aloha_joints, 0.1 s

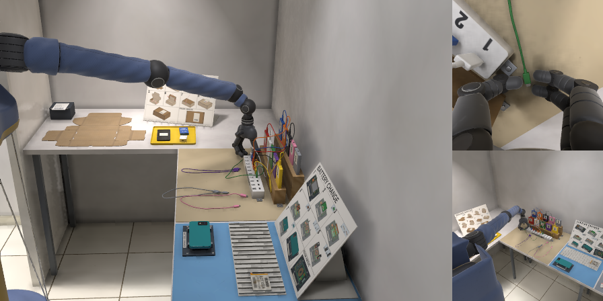R joints 71 56 -137 15 -49 51 23, 599 -1092 3, -2 -2 -100, 62 78 -3, 16, tips 0 -20 159, 15 19 160, -15 18 160. Torso joints 852. Base. Camera -1539 -1182 1012, 91 8 -42, 10 -99 3
[1.245, 0.982, -2.385, 0.263, -0.863, 0.888, 0.397, 0.11, 0.000, -0.020, 0.159, 0.015, 0.019, 0.160, -0.015, 0.018, 0.160, 0.852, 0.000, 0.000, 0.000]

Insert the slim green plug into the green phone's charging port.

[1.253, 0.985, -2.376, 0.276, -0.875, 0.868, 0.371, 0.11, 0.000, -0.020, 0.159, 0.015, 0.019, 0.160, -0.015, 0.019, 0.160, 0.853, 0.000, 0.000, 0.000]
